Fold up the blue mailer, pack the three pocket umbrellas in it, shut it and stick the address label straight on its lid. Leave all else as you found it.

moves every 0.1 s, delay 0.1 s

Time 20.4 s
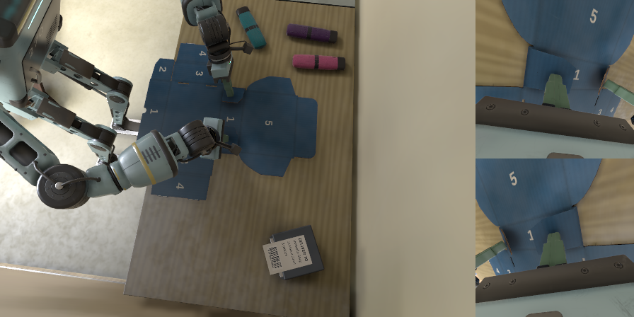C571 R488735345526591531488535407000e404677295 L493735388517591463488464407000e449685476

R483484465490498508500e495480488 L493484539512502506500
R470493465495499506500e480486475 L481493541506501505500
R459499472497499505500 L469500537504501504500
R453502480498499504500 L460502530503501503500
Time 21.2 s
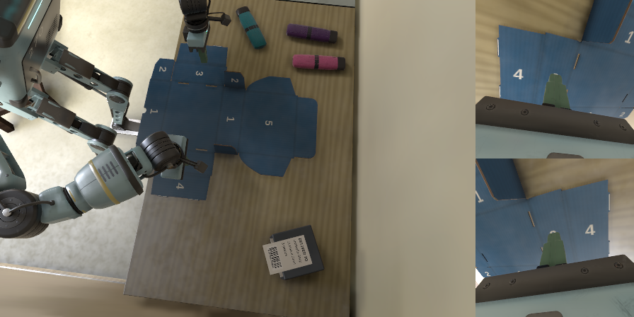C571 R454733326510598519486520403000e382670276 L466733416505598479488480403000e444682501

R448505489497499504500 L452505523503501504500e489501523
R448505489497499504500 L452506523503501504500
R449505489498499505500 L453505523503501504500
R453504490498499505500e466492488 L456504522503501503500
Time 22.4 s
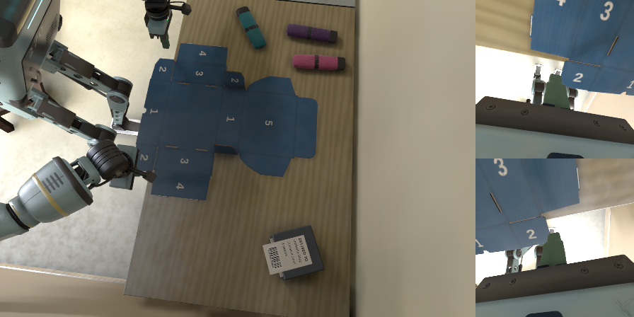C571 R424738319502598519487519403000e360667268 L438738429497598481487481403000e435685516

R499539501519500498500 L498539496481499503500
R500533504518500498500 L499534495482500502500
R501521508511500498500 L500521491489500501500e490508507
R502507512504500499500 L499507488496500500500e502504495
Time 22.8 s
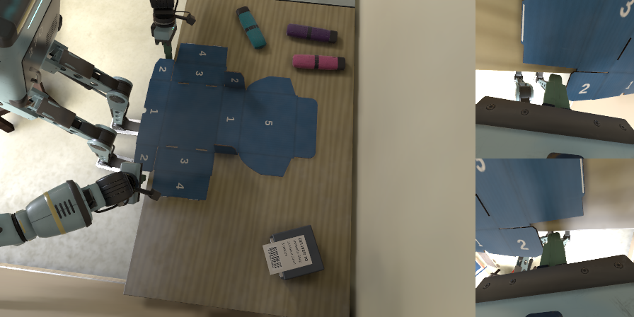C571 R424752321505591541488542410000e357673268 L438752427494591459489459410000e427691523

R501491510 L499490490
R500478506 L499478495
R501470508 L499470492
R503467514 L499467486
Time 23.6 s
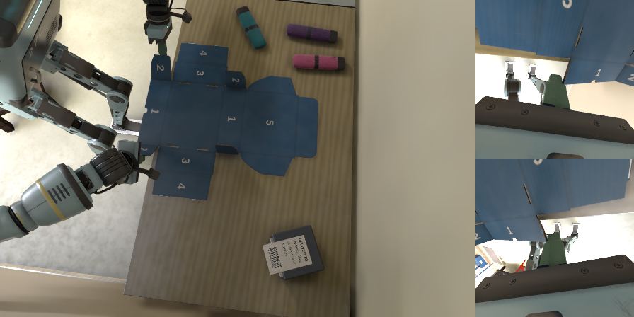C571 R427733334505591542489542410000e362668268 L438733413495591458489458410000e436688512

R508494529505500499500 L500493470495500501500e510504479
R508500529509500499500 L501500470492500501500e505507485
R507507529 L501507470493500500500
R507512529 L500512470497500500500
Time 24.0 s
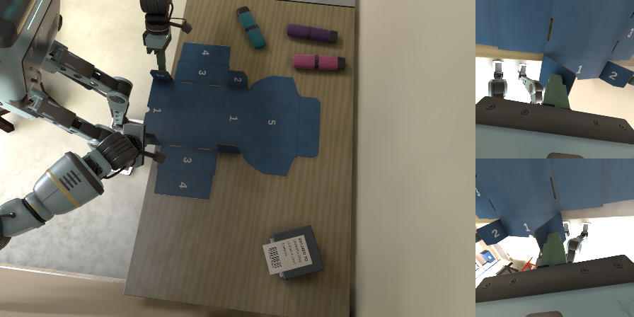C571 R430733347506587549489549414000e369672271 L438733400494587451489451414000e440691503

R506516526 L500516474
R504519521 L498519478
R502521515501500499500 L498521485
R501521509e506508505 L498520491
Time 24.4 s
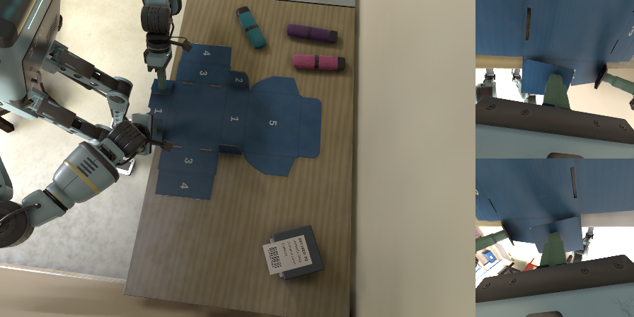C571 R433740356506587549489550414000e376677275 L437741391493587451490450414000e440697493

R500513504 L499513497
hold
R500505501 L500506499
hold
hold
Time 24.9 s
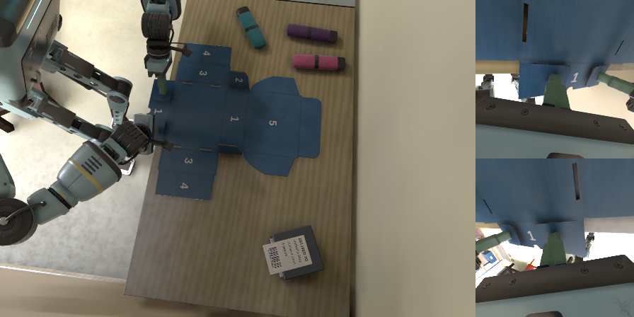C571 R433743357507587550490550414000e377678276 L437743390494587450489450414000e439698493

R500506501 L500506499
R500504500499500501500 L500505500501500500500
R500492495493500502500 L501493505507500500500
R499478488487500502500 L502478513513500499500
R496470478484500501500 L502471523516500498500e516471494
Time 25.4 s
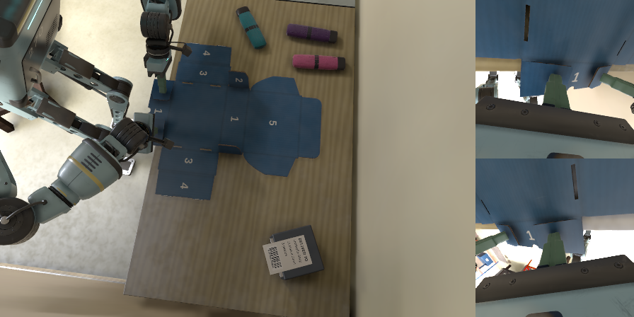C571 R432739355505591541489541410000e379675276 L438739392494591459489459410000e442694491

R494474471485499501500 L501474530516501498500e513471500
R495484477489493500500 L504483529511508497500e507478508
R498494486494485499500 L508492524505515497500
R500498490497482499500 L512497518503518498500
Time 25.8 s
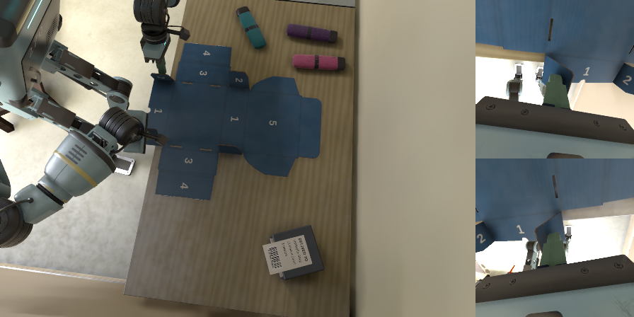C571 R430731345502597526499526403000e378669274 L439731404495597474477474406000e446685494

R500498490497481498500 L515498512503519498500
R500498490497481498500 L518499505503519497500
R500498491497481498500 L521502500502519497500
R500498491497481498500 L522503496502519497500
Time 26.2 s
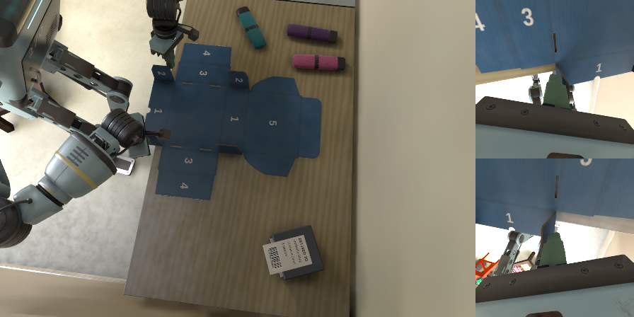C571 R430730341498598521528521406000e378668274 L447731407493598480450479416000e447681494

R500498491497482498500 L522503494502518497500
R500497492497482498500e501493499 L520503491503518497500
R499495493497481498500 L518503488503519497500
R499493496497481498500 L515504485502519497500
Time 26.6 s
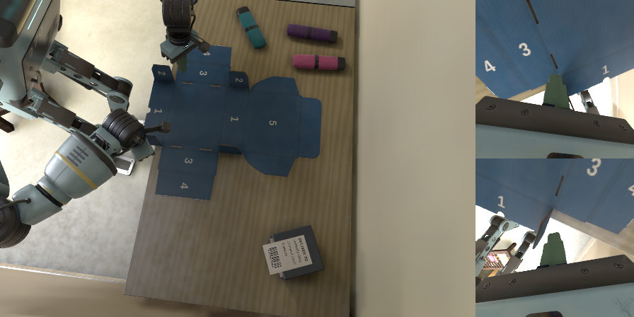C571 R430729338496599516554516417000e378665274 L456732403492599486428484433000e449680486

R499492499497482498500 L513505482502519497500
R500491500497482498500 L511506480502519497500e505494472
R500491501497481498540 L510506479502518496540
R500491503498481498540 L508506479502518496540
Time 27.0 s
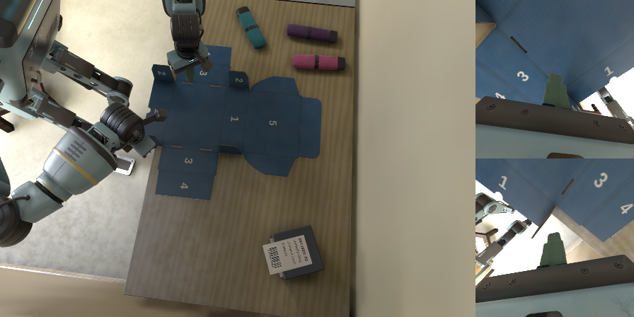C571 R430725337496599510575510435000e380664275 L461734394493599491411489455006e451678474

R500491504497482498540 L507507479502519497540
R500492504497482498540 L506508479502519497540
R501493505497481498540 L506508479502518497540
R501495506497481498540e508494504 L505509479502518497540
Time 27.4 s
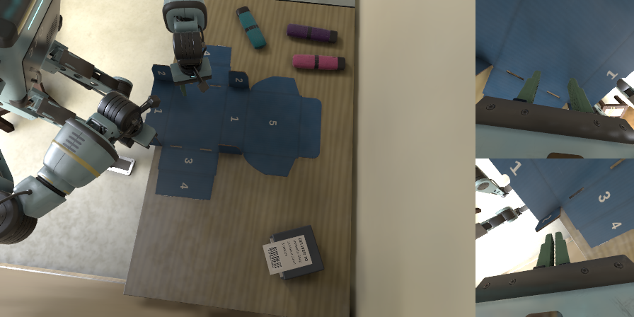C571 R430722339497600505591505458019e384662276 L464738385495600495402494481064e450678462

R501497507497482497540e509493505 L503510480503519497532
R501500508497482497540e508497504 L502511480502519496500
R501504508498483498538 L501512481502517497500
R501512505499489499500 L501510488501510498500
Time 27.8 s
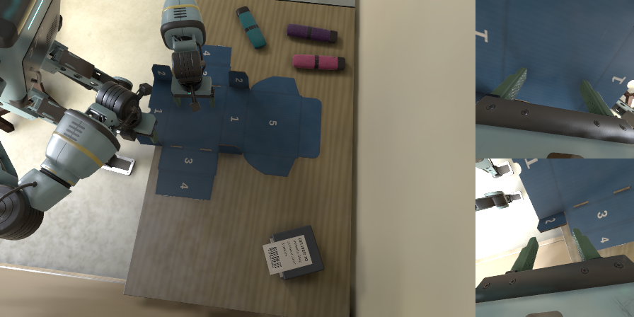C571 R430721342500600500599500484077e387661278 L465743376499600500400499509096e448678450

R500521502 L500509496500504499500
R500524501 L500508500
R500524500 L500508501
R500525500500500500500 L500508500
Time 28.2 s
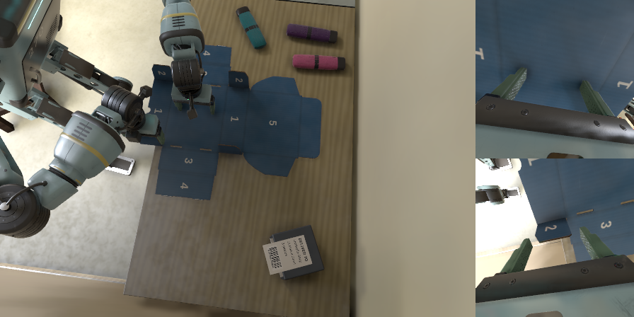C571 R430731343500600500599500487086e388666279 L465745375499600500401499513095e447679448

R500524499 L500511501
R500515499 L500513501
L500514501
hold
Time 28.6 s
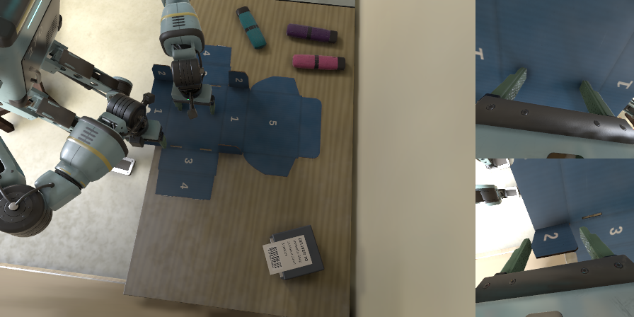C571 R430737343500600500599500487086e388669280 L465745375499600500401499513095e447680448

L500515501
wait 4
R503501499
hold
hold
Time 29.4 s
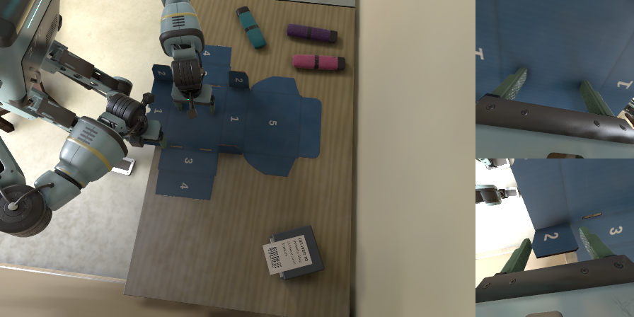C571 R430737343500600500599500487086e388669280 L465745375499600500401499513095e447680448

hold
R506493501
R510486502
R513484500
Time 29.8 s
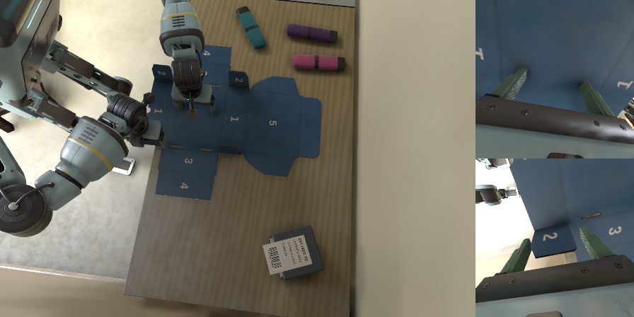C571 R432735343500600500599500487086e389668280 L465745375499600500401499513095e447680448

R513485497e505488502
R520483495
R528481495
R537484495
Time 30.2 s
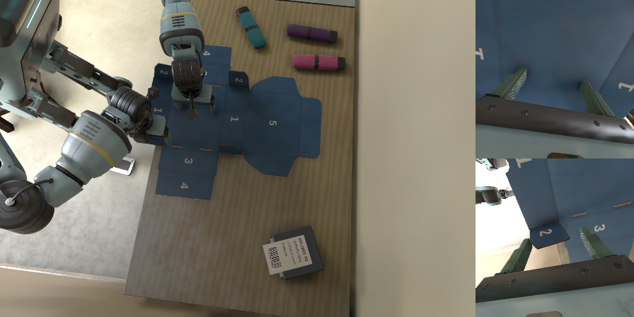C571 R437728343499600500599501488086e392663282 L465745375499600500401499513095e447679448

R543490495
R544498494499501499500
R542505494
R536511495
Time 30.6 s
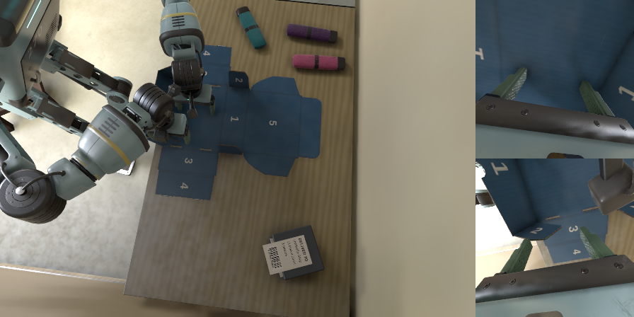C571 R454724341499600500599501487086e400663288 L465745375499600500401499513095e447679448

R530516496
R525519497e512504513
R519517498e508505510
R508498499e502498502
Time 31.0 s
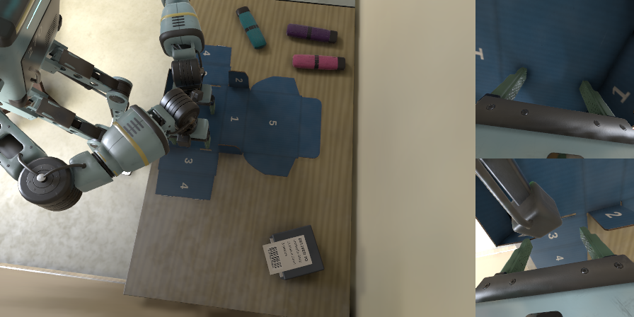C571 R466729339499600500599501487086e405665294 L465745375499600500401499513095e447680448

R502480499500500498515e498489496
R508474499500500498500
R520478498500500497500
R535491496
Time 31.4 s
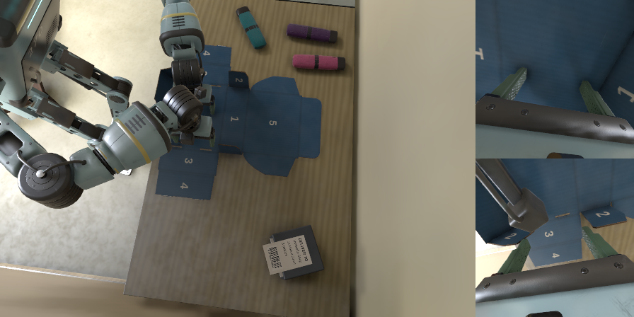C571 R469721339501600500599499487102e406661295 L465745375499600500401499513095e447680448

R546501494500500498500
R550508494500500497500
R548510494499500497500
R530507496
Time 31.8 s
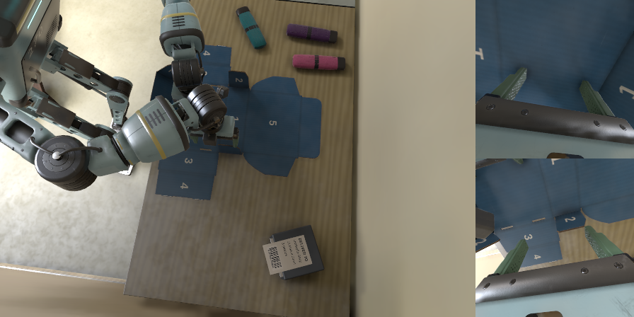C571 R487721337504600500599496487102e416663308 L465745375499600500401499513095e447680448

R511504498
hold
hold
hold
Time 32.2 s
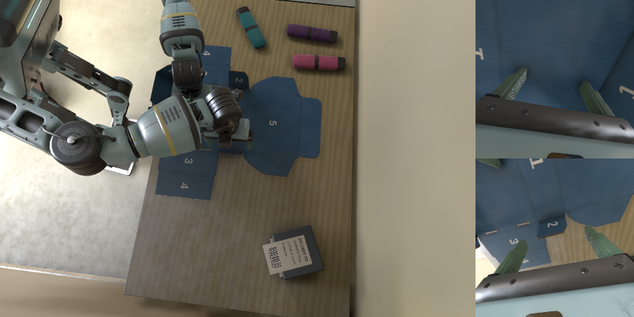C571 R492722336505600499599495487102e417663311 L465745375499600500401499513095e447680448

hold
R502502499
R502503500
hold
hold
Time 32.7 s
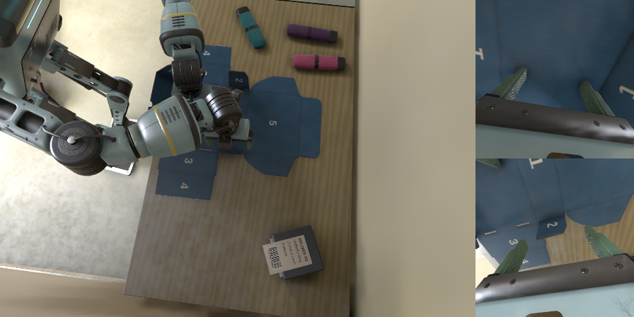C571 R492722336505600499599495487102e417663311 L465745375499600500401499513095e447680448

R502501499
hold
R500511500e500501500
R498529501
R497540500500499500490
R498539499
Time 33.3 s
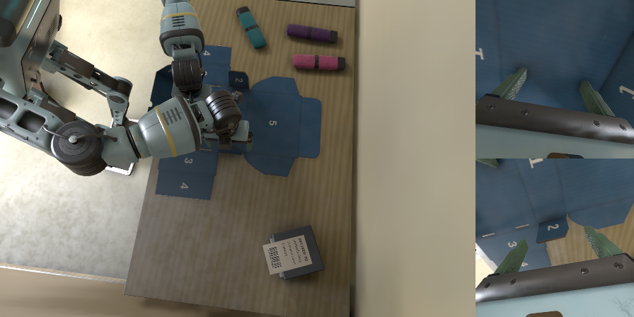C571 R491730337505600499599495487101e417667311 L465745375499600500401499513095e447679448

R497524499
R494503500
R491488499500500500497
R491485499
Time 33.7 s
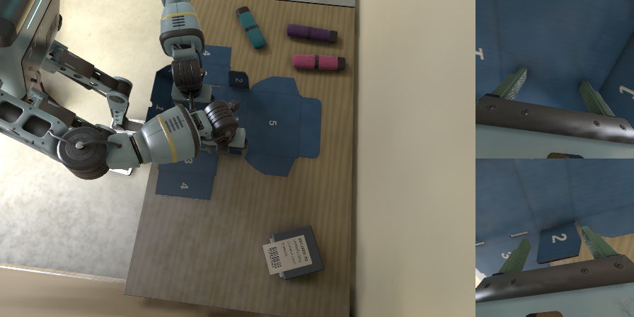C571 R489736337506600499599494488089e415669308 L465745375499600500401499513095e447679448

R488484500501500502497
R480482501501500505500e495487487
R474482502501500509495
R470485503501500512500
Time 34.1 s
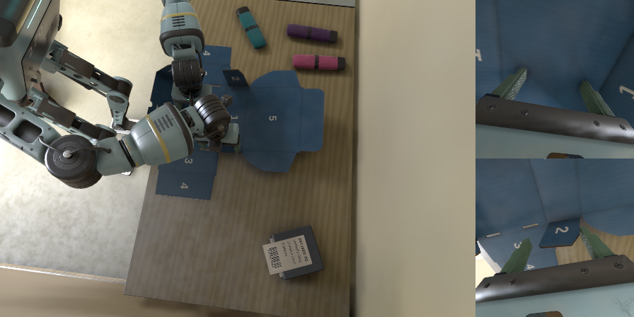C571 R483728337503600499599497488082e412664303 L465745375499600500401499513096e447679448

R470491504502504511494
R472497506501509508500
R475502507501513505496
R478506508501516503500
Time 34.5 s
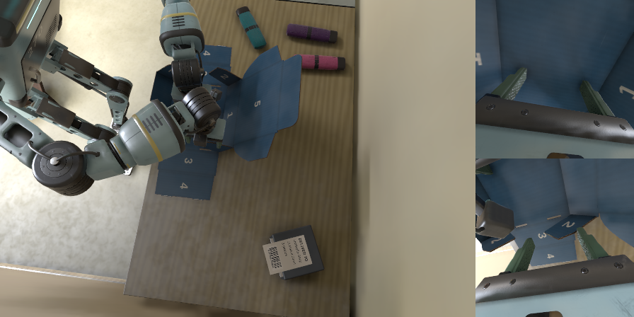C571 R471723339492600501598508479072e409663298 L465745375499600500401499513096e447679448

R481509508501518502500e492502490
R484510508500519501500
R487511507500516501500
R489511504501510502500
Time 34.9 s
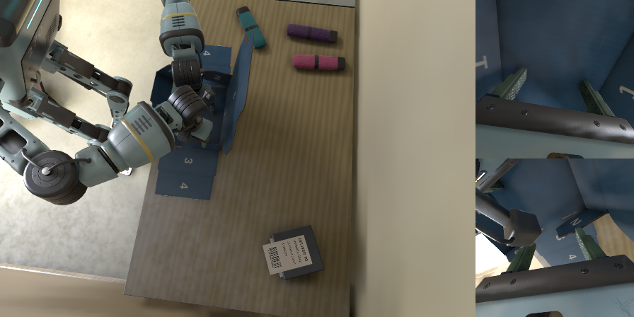C571 R463726343492600504589509455072e406665294 L465745375499600500401499513096e447680448

R493510502501505501500
R497511500500502501500
R499510499
hold
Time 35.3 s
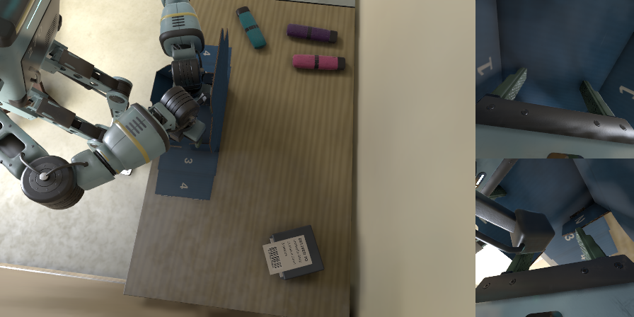C571 R460728344493600505585509449072e404666293 L465745375499600500401499513096e447680448

hold
L500505500
L500495501501498500460
L498480501501492500460e504488504
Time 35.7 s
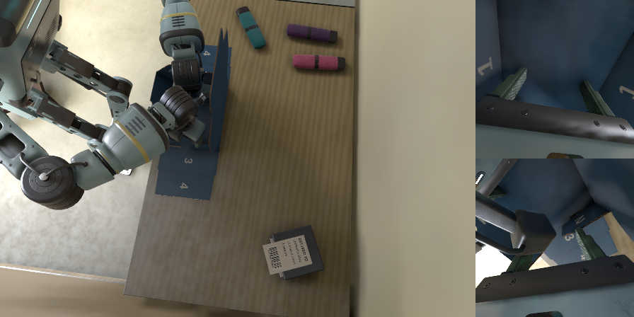C571 R460728344493600505585508448072e404666293 L465745375499600500401499513096e447679448

L496468502500485499460e506482507
L492468507500483499460
L489473513500483500460
L486476518500483501460
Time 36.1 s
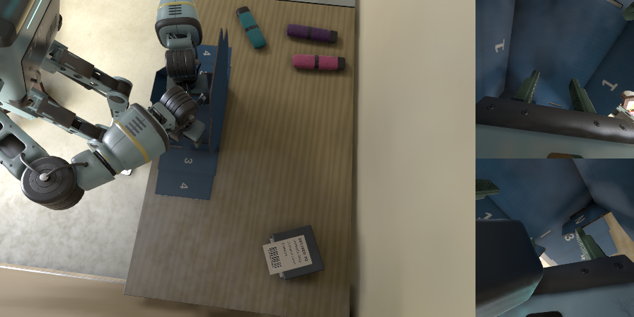C571 R460728344493600505585508449072e404665293 L462733378500600500400500492039e450673454

L485477521500482501468
L484479523500482500500
L484480523500483500500
L484484525500483501500e503493525
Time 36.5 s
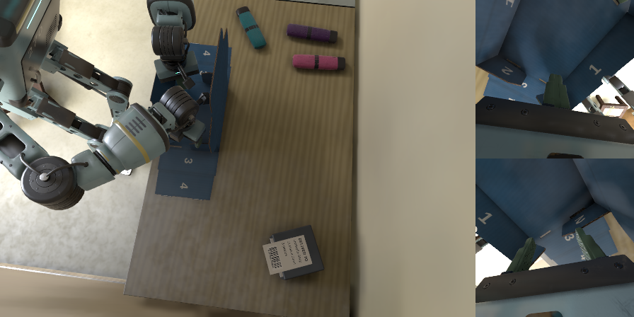C571 R460728344493600505585508449072e404665293 L455722387501600500406500466000e452670464

L485489527500483501500
L485496529501483501500
L486501529501484501500
L497509518500490500500
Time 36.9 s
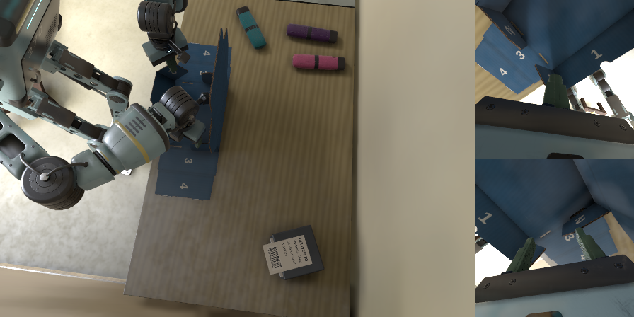C571 R460728344493600505585508448072e404665293 L448718400500600500418500443000e452670476

L511515504
L522515497
L528515496501500501500
L528518495
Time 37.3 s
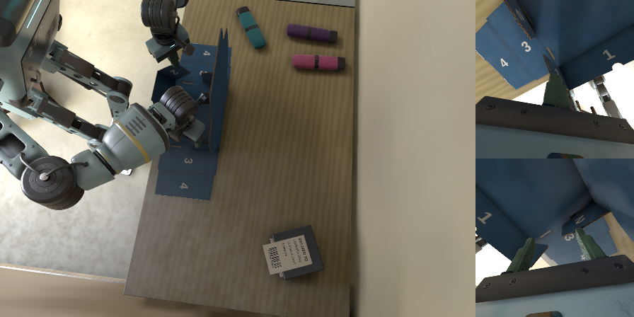C571 R460728344493600505585508449072e404665293 L453722402501600500421500438000e452672477

R501508499501499503500 L524520494
R501507498501492503500 L517520493
R502507496501485504500 L511518493
R501507495501482504500 L505513496
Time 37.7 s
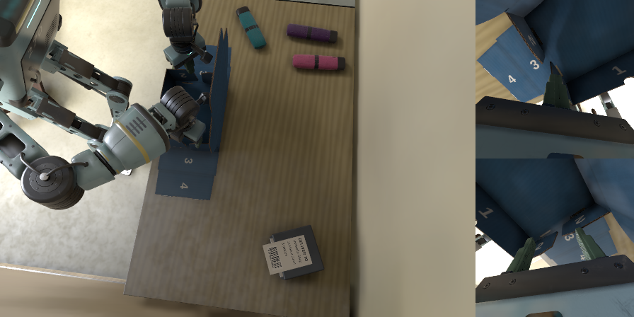C571 R460728344492600504589509455072e405665294 L462728399500600500421500438000e452675474

R499508495501481503500
R499509495500480501500
R499509496500481500500
R499511498500487497500
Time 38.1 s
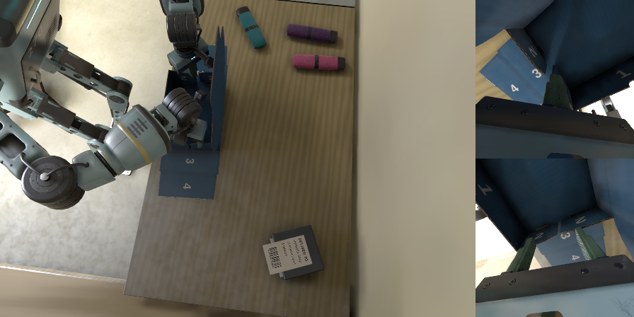C571 R460728341492600501597509479072e404665293 L463730399500600500421500438000e451675474

R499513501500494495500 L500501500
R499512502500498497500 L500491499e502492500
Re501501501 L501482502500499500500e503487502
R498511500500499502500 L502485514500493500500
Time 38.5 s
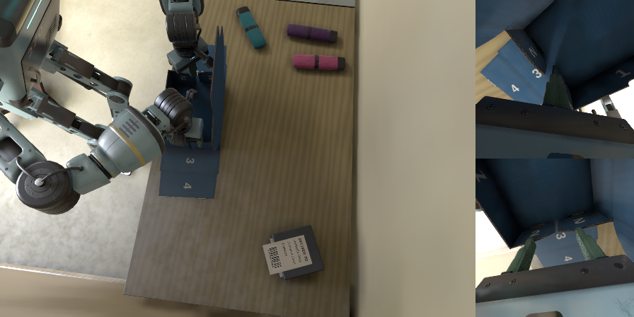C571 R460729341499600500599501486072e402665291 L463727399500600500421500438000e452672474

L502494527500487500500
L504501533500483501500
L505504534500483501500
L507508533500483500500
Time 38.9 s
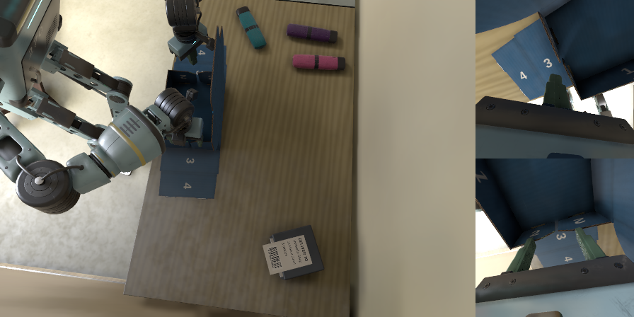C571 R460729341499600501599501487072e403665291 L464725411500600500436500424000e451673487

L509510532500483500500
L510511532500483500500e492501527
L510511531500483500500
L510510531500483500500
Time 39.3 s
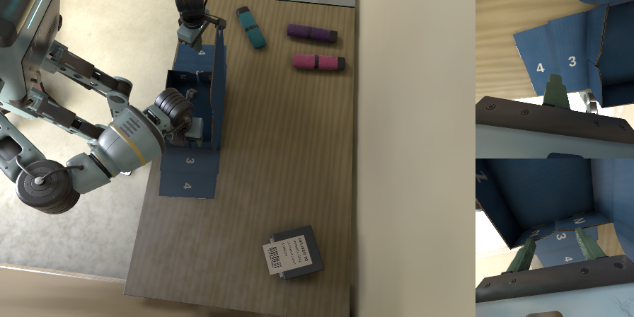C571 R460729341499600501599501487072e403665291 L467729425500600500457500410000e447674499

L509511532501482500500
L509511532501482500500
L509510529500484500500
L506507518500491500500
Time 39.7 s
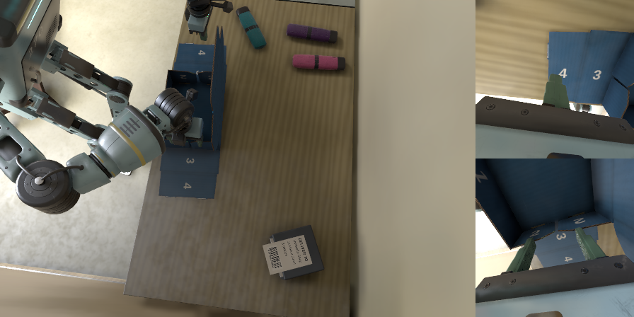C571 R460729341499600501599501487072e403665291 L471733438500600500482500402000e442675510

L503503506500497500500
hold
hold
hold
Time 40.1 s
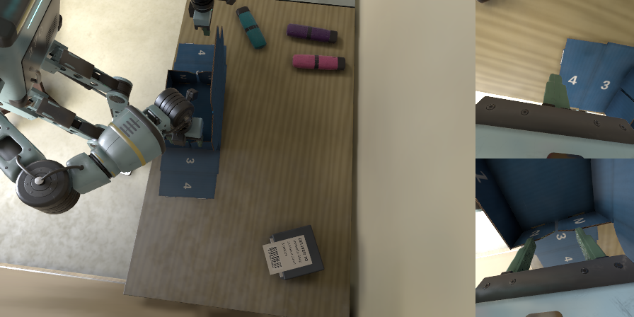C571 R460729341499600501599501487072e403665291 L472734442500600500488500401000e442676511

hold
hold
L501500499
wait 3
R499512501500497501500 L491519503500498500500
R499514501499494501500 L483535505500495500500e492513507
R499514501499495502500 L487532503e494512504
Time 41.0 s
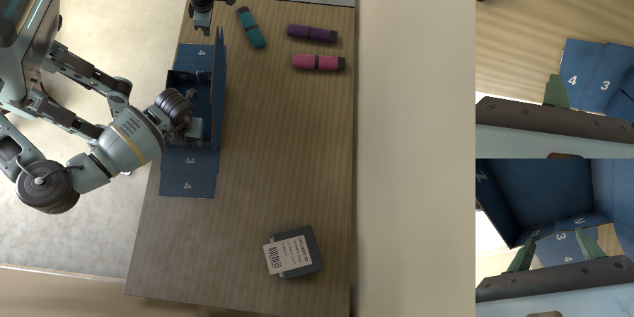C571 R460729341499600501599501488072e403665291 L470739442500600500490500400000e440679512

L497517498e499506499
L500508495
L500504493
L500504492
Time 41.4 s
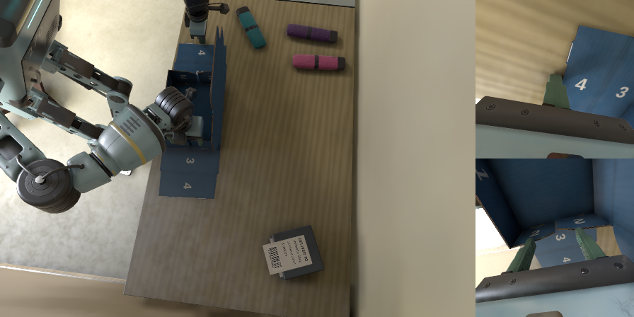C571 R460729342499600500600501490072e403665291 L467746442500600500492500400000e440680511

L500503490498500501500
L500501490491500501500
L500498490483500501500
L500495489479500502500
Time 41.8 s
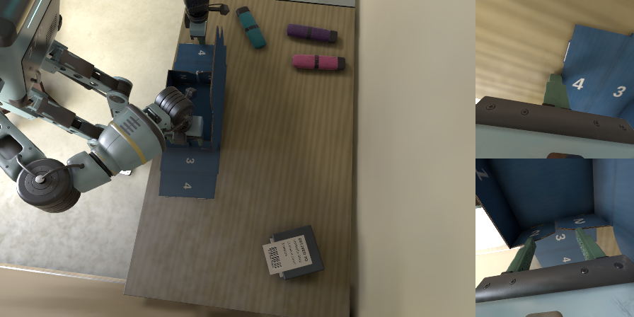C571 R460729342499600500600501491072e403665291 L467745441499600494493494400000e438681515

L500493490478501502500
L501492491478501501500
L500492490479500501500
L500491489479500502500
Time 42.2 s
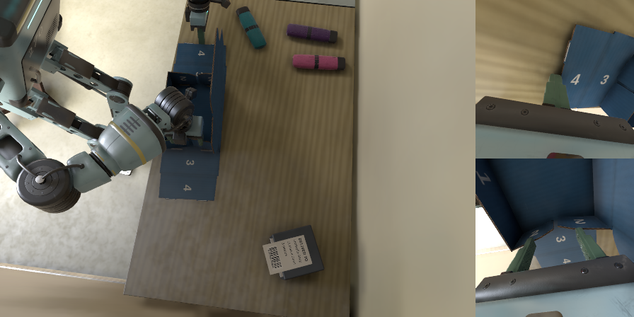C571 R460729342499600500600501491072e403665291 L467743439497593465493464407000e430682524

L500492489480500502500
L501495491487500501500
L501498493494500500500
hold
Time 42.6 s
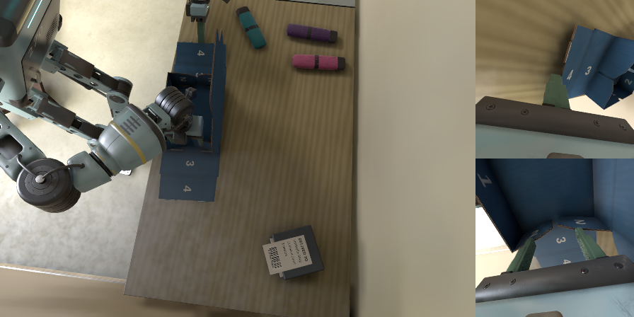C571 R460729342499600500600501491072e403665291 L467740437496584446494446416000e426683528

hold
R498511495500499502511 L500485487497500500500e504494498
R498509492 L500471480494500501512
R499511492 L499469474489501501500
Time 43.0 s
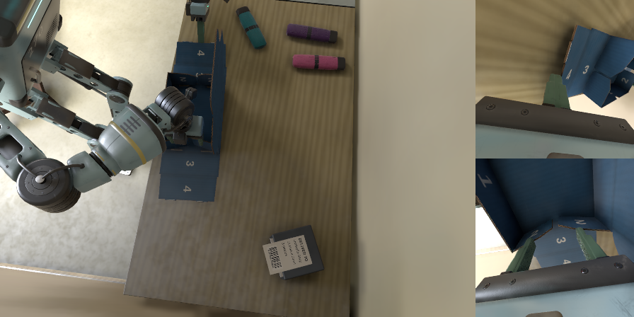C571 R460728341499600500600501492083e402664291 L467735435496582443494443418000e427681528

L499475472485501501534
L498483468482500501500
R499512498500500501494 L498491465482500502540
R499513498 L497500464484500502540
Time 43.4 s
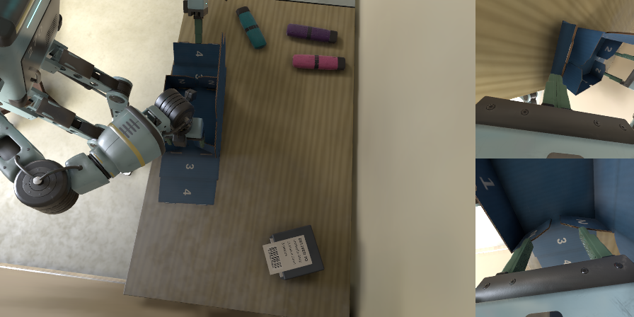C571 R460728340498600501600502492083e402665291 L466726423495568427495427432013e427685526

R500513498499500501492 L498505465486500501540
R499514498 L498507469491500500540e506515484
R497515499 L498506471
L498503469
